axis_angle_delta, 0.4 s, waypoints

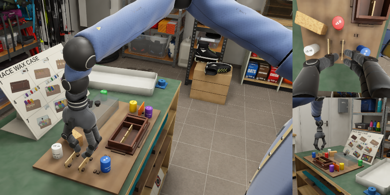R 687 198 92, 1 -1 -100, -94 -33 0, 14, tips 0 -19 176, 15 18 178, -15 17 178. Camera 146 590 687, 51 -70 -51, -79 -61 6

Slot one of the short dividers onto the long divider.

position: -0.5 0.2 -4.4; rotation: 0.86 -0.50 0.09 0.7; gripper: 1.4; thumb: 0.0 0.0 0.0; index: 0.0 0.0 0.0; middle: 0.0 0.0 0.0
